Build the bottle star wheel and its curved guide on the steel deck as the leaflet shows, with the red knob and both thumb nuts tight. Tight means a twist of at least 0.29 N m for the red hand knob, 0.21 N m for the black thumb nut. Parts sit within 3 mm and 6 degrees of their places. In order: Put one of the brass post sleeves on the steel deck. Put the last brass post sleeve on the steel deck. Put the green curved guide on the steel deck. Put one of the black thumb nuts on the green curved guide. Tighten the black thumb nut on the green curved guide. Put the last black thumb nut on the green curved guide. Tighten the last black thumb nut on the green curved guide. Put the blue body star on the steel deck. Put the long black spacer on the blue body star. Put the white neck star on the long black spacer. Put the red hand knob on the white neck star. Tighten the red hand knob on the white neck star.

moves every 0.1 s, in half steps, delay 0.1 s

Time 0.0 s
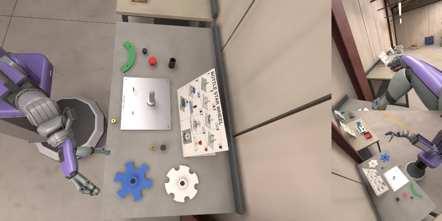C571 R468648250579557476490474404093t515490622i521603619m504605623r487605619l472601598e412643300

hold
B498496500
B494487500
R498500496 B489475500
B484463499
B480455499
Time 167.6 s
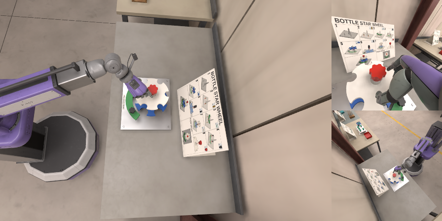C571 R499714346529593524563500422039t515508622i516588623m506536587r492532578l482532571e441674346

R586500518
R558498565i500503500
R526506585t517508502
R474506565t515510500
R422498530t503503500
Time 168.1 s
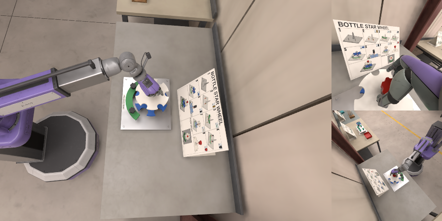C571 R513715353528593524563500422040t513506622i515587623m506536587r492532578l482532571e455674353

R412496475t499500500
R430498432i498493501
R473494419i495483503
R533498427t499499500i498490501
R577500467i499498500
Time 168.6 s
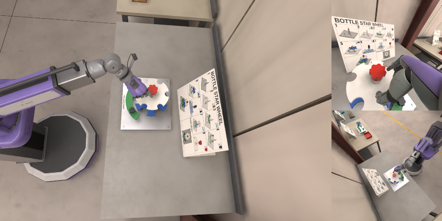C571 R499715347529593524563500422039t515508622i516588623m506536587r492532578l482532571e440675346

R586500518i499502500
R558498565
R526506588t518508501
R474506565t515511500
R424498528t504503500
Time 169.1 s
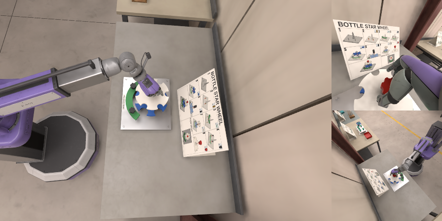C571 R513715354528593524563500422041t513506622i515587622m506536587r492532578l482532571e455674353

R412496475t499500500
R428498433i498493501
R473494419i495483503
R533498427t499499500i498490501
R578500470i499498500
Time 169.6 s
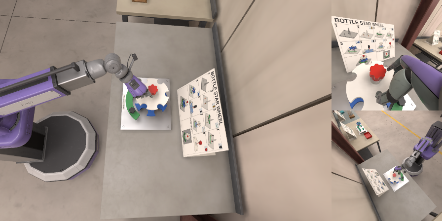C571 R499715346529593524563500422039t515508622i516588622m506536587r492532578l482532571e440675346

R582500514i500502500
R529498539
R480506544t515506502
R473508530t520506502
R485502511t510503500
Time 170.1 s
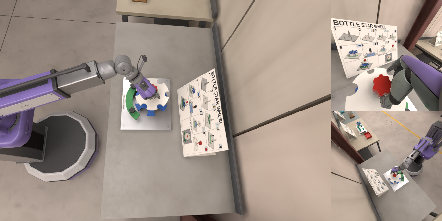C571 R508715348528593524563500423040t508506622i515587622m506536587r492532578l482532571e450674348

Rt503500500
Rt499499500
Rt498498500i500499500
Rt499502500i500495501
Rt499506500i500492500
Rt500510500i500490500
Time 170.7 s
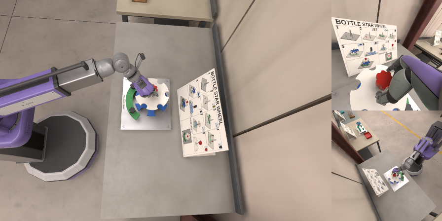C571 R506715350529593523563500422038t516508622i515586623m506536587r492532578l482532571e448675349

Rt500509500i500489500
Rt500506500i500499500
Rt500499500i500493500
Rt501514497i502478497m500499496r500499496l501500497
Rt502527492i504464492m500498496l502499496
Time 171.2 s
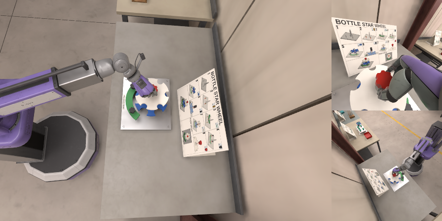C571 R506715350529593523563500422027t515516622i515578623m506536587r492532578l482532571e448675349

Rt503532489i505461489m500498496r500499496
Rt503535488i506459487m500498496r500499496l502500496
Ri505459487m500498496r500499496l502499496
Rm501499496r500499496
Rm501499496r500499496l501499496
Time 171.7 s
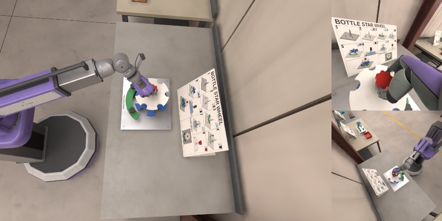C571 R506715350529593523563500422022t515517622i516576623m506533580r492530572l483531564e448675349

Rm500499496r500499496l500500497
Rm500499496r500499496l500500497
R497496500500508500500m500499496r500499496l500500498
R497496500500516500500m500499496r500499496l501500498
R497496500501518499500
R497498500499518499500t506534488m500500497r500500497l500501499
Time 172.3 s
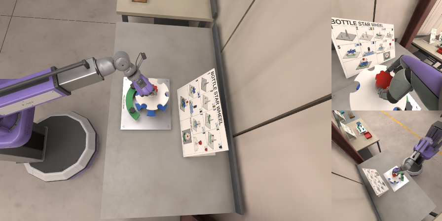C571 R506715350531593521557500418021t513518622i517576623m507532573r492528567l483530558e449674351

R497498500499518499500
R497496500500520500500
R496498499500520500500t508534488m500501499r499501498l501500500
R497498500499520499500
R497496500499520499500
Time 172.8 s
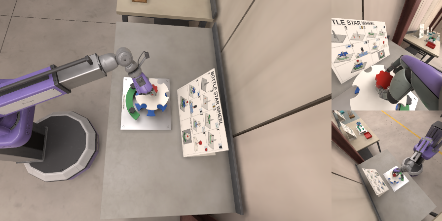C571 R506715350534593516542500409021t512518621i518576623m507532570r492529565l483531557e451674356

R497496500500520500500t509534488r500500498
R497498500500520500500
R497498500499520499500t511534488
R496496499499516499500
R497496497500510500500
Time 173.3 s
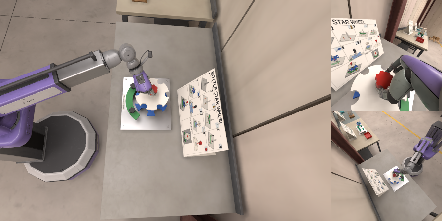C571 R506715350537593510526500404021t512518621i518576623m507533570r492529564l483531556e454674361

R499496499500508500500
R499496499500508500500
R497496500499508499500t512534488i503459487
R497496500499508499500
R499496499500508500500
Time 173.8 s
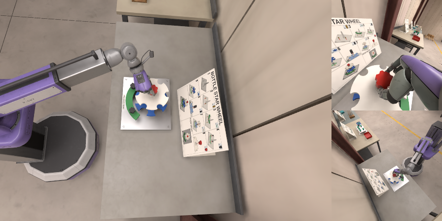C571 R506715350537592508521500402021t514518622i516576623m507533570r492529564l483531556e455674362

R497496500500508500500
R496498499500508500500
R496498499500510500500
R497496500500510500500
R497496500500508500500
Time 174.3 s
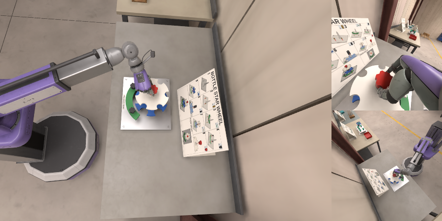C571 R506715350538593505515500401022t514518622i515576623m507533570r492529564l483531556e457674364

R497498500500508500500
R497498500501510501500
R497496500501510501500
R497496500500510500500
R497498500500510500500
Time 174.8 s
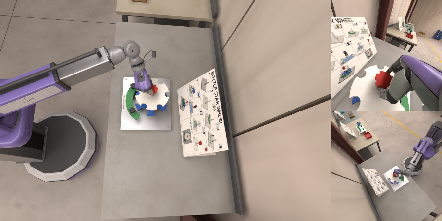C571 R506715350537593503510500400022t514518622i515576623m507533570r492529564l483531556e458674365

R497498500500508500500
R497498500500508500500t512535487i506461488
R499498499500510500500
R499498499500498500500
hold
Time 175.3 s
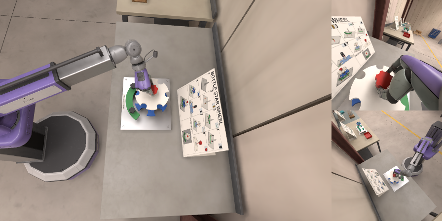C571 R506715350538593501505499400021t514518622i514576623m507533570r492529564l483531556e460674367

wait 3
Rt507525493i504472494r500500499
Rt502508499i501492499r500500499l500500501
Rt500499500i500501500r499500500l499500500
Rr499500500l501500500
Rt501499500r500500499l501500500
Rt501499500i500499500r501500500l501500500
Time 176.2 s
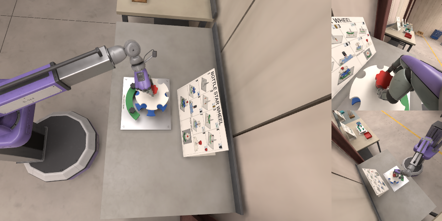C571 R506715350537593502507499400025t515516622i514579623m507533570r492529564l483531556e459674366

Rt501497500i500502500
Rt500494500i500506500m500501506r500500503l500501504
Rt500492500i501511499m500502509r499501506l500500505
Rt499491500i501511499m500502509l500501510
Rt500492500i501508499m500500508r499502509l500500505
Rm499502507l500500506
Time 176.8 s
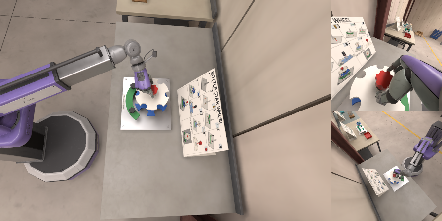C571 R506715350537593502507499400039t516507622i515589622m507534578r492529569l483531561e459674366

Rt500498500i500501500m499502506l500500505
Rm500502504r500501503l500501506
R496492496l500501502
R484468497l500501502
R470444495m500500501
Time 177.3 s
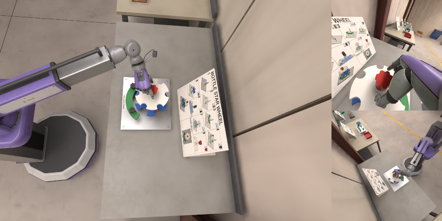C571 R506715350537593502507499400046t515503622i515592622m506536586r492531578l482531569e459674366

R451428491l500501502
R437422487
R427424483
R427434483
R435446485
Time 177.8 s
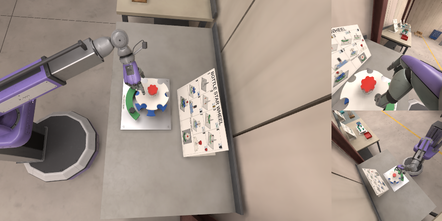C571 R493697348538593502507500400046t515503622i515592622m506536587r492532578l482532570e447659364

R447456487
R458466490
R470476492
R486488495
R496496496
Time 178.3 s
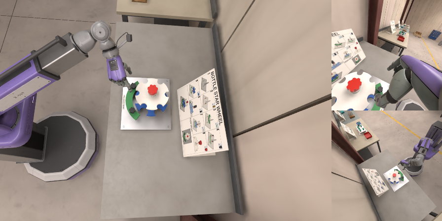C571 R480686345538593502507500400046t515503622i515592622m506536587r492532578l482532570e434651361

hold
hold
hold
hold
hold
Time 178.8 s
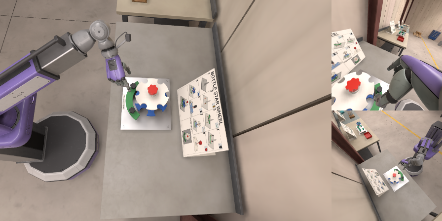C571 R479686345537593502507499400046t515503622i515592622m506536587r492532578l482532570e434650361

hold
hold
hold
hold
hold
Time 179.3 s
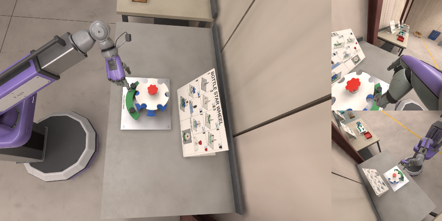C571 R479686345537593502507499400046t515503622i515592622m506536587r492532578l482532570e434650361

done
